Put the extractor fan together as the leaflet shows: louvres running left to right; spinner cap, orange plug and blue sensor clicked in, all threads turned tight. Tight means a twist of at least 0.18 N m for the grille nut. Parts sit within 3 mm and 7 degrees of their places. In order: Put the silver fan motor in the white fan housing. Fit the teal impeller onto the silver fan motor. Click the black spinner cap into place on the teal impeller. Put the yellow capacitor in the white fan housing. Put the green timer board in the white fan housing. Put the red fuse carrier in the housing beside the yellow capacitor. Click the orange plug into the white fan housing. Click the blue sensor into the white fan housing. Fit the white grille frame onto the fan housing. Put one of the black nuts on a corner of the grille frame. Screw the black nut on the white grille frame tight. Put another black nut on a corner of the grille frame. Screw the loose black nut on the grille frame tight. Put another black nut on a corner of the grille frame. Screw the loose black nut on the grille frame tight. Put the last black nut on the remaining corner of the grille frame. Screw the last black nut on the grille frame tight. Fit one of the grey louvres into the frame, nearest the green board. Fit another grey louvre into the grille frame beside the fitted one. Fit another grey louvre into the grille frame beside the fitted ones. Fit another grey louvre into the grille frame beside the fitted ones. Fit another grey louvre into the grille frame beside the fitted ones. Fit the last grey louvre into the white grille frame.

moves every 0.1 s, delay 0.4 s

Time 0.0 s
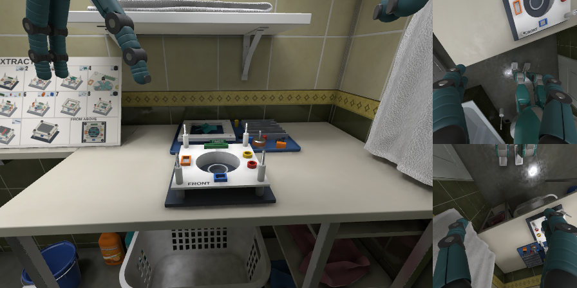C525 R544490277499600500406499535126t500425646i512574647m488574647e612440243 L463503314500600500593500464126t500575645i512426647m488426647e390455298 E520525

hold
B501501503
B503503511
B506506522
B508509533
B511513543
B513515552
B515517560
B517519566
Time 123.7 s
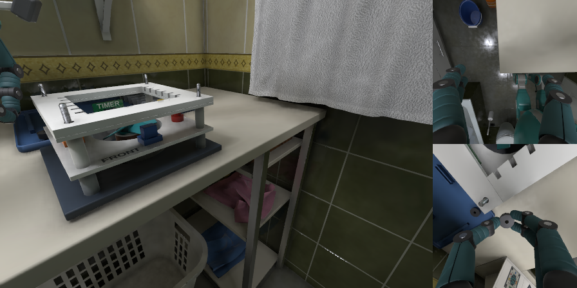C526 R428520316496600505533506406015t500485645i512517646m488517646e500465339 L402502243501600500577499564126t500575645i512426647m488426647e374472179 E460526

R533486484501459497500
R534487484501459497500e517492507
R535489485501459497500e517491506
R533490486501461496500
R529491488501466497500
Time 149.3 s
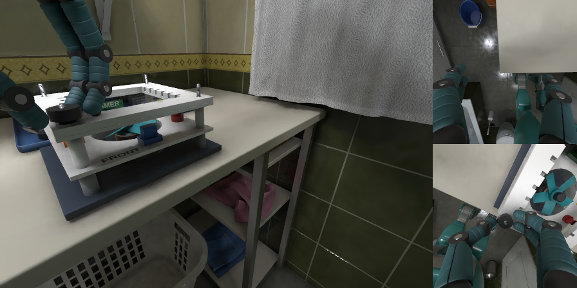C526 R463515297500600500515500599029t500477646i512522646m488522647e520448345 L402502243501600500577499564126t500575645i512426647m488426647e374472179 E460526

R500500500499440500500
R500500501499441500500
R500501501500441500500e500506501
R500500501500441500500
R500500501500440499500
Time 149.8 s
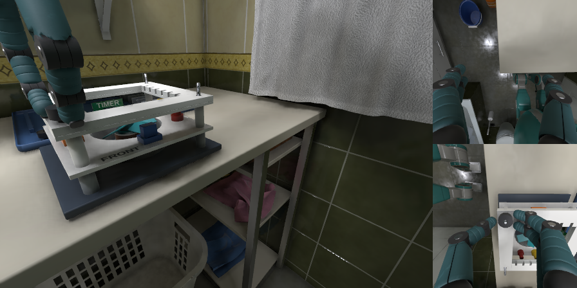C526 R463510293500600500418500557029t500477646i512522646m488522647e519445342 L401497239501600500576499565126t500575645i512426647m488426647e373466175 E460526

R500500501500440499500e498505500
R499500500500440500500
R499500500500440500500
R499500500500441500500e499503500
R499500501500440500500
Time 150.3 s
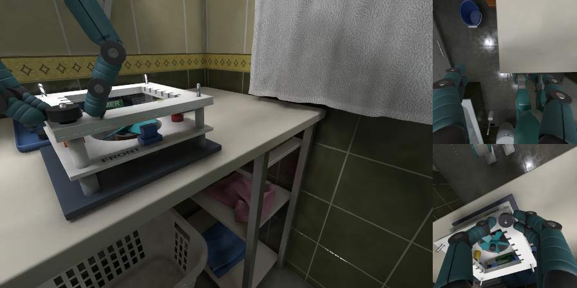C526 R464515297500600500412500452029t500477646i512522646m488522647e520454347 L402502243501600500577499564126t500575645i512426647m488426647e374472179 E460526

R499500500500440499500
R499501500500440499500e498504500
R499500499499441500500
R500500499499441500500
R500500499500440500500
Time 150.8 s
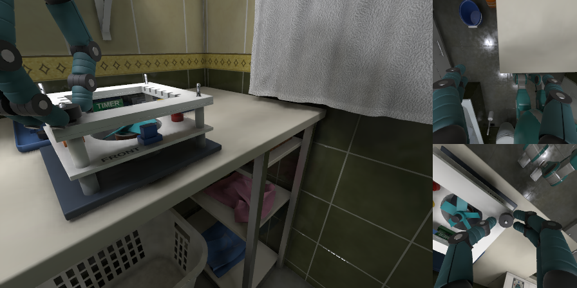C526 R463515298499600500504500400029t500477646i512522646m488522647e520456347 L402502243501600500577499564126t500575645i512426647m488426647e374471179 E460526

R499500500500440500500t500505500i500496500m500495500e499502500
R500500499500440500500
R500500499500443500500t500506500i500496500m500495500
R500500499500453500500t500506500i500496500m500494500
R500500500500468500500t500506500i500496500m500497500
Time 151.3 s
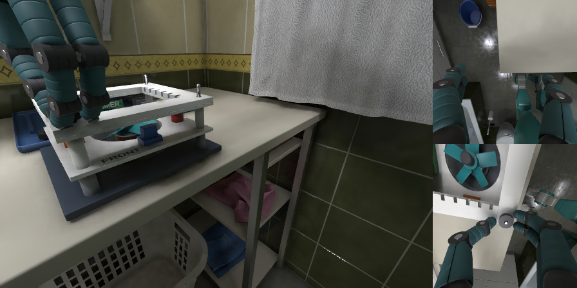C526 R463515297500600500592500460029t500477646i512522646m488522647e519460347 L402502243501600500577499564126t500575645i512426647m488426647e374472179 E460526

R500500500500494500500t500500499i500496500m500500499
R500500501500519500500t500506497i500497499m500494498
R500501501500539500500t500516493i500490496m500486495e500493499
R500500501500551500500t500522490i500487494m500482493
R500500501501556500500
